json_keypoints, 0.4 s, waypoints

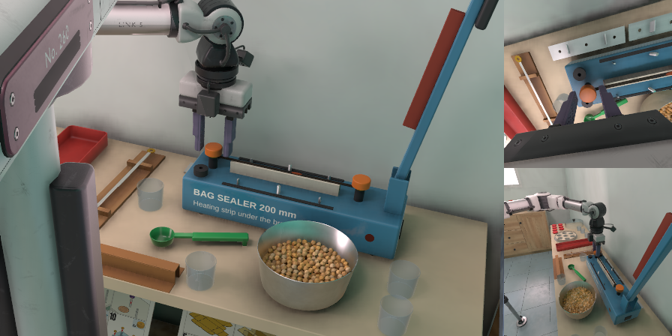R 740 -239 113, 0 0 -100, -27 -96 0, 40. Base. Camera -300 -310 710, 85 0 -52, 4 -100 7
{"arm": {"points": [739.4, -239.1, 232.7, 747.9, -210.3, 112.7, 731.8, -268.6, 112.8]}, "base": [0.0, 0.0, 0.000]}

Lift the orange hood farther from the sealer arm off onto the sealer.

{"arm": {"points": [740.3, -239.7, 236.7, 742.5, -229.5, 116.7, 737.2, -249.3, 116.7]}, "base": [0.1, 1.0, 0.001]}
